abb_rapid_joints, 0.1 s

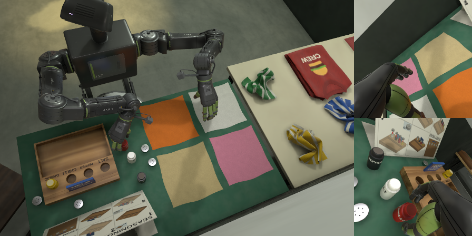R joints 114 7 -109 108 88 -99 145, 419 -34 70, 0 0 -100, 64 -77 0, 53, tips 15 13 124, 24 80 126, 6 81 126, -10 41 66, -22 39 60. L joints 102 76 -70 118 82 -89 41, 430 330 206, 0 0 -100, -100 0 0, 96, tips 15 12 123, 21 -106 124, 4 -106 125, -13 -107 122, -28 -104 102. Torso joints 284. Base. Camera 862 -83 1216, -37 26 -89, 37 92 11
T_ROB_R: MoveAbsJ [114.1,7.4,-109.3,107.6,87.6,-98.9,145.3], vmax, fine, tool0;
T_ROB_R: g_MoveTo 52.6;
T_ROB_R: Set_thumb [14.5,13.0,124.4];
T_ROB_R: Set_index [23.8,80.4,125.6];
T_ROB_R: Set_middle [6.1,80.6,125.6];
T_ROB_R: Set_ring [-9.6,40.6,65.6];
T_ROB_R: Set_little [-21.5,39.2,59.8];
T_ROB_L: MoveAbsJ [101.7,75.5,-69.9,118.0,82.5,-89.1,41.5], vmax, fine, tool0;
T_ROB_L: g_MoveTo 96.0;
T_ROB_L: Set_thumb [15.1,12.0,123.1];
T_ROB_L: Set_index [21.1,-105.7,124.2];
T_ROB_L: Set_middle [4.0,-106.2,125.3];
T_ROB_L: Set_ring [-12.5,-106.9,121.6];
T_ROB_L: Set_little [-28.1,-104.4,102.2];
Set_torso [284.3];
Set_base [0.0,0.0,0.0];

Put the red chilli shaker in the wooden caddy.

T_ROB_R: MoveAbsJ [113.6,7.3,-109.7,107.9,87.0,-98.6,145.9], vmax, fine, tool0;
T_ROB_R: Set_thumb [14.6,13.0,124.5];
T_ROB_R: Set_middle [6.1,80.7,125.6];
T_ROB_R: Set_ring [-9.7,40.7,65.5];
T_ROB_R: Set_little [-21.3,39.2,59.8];
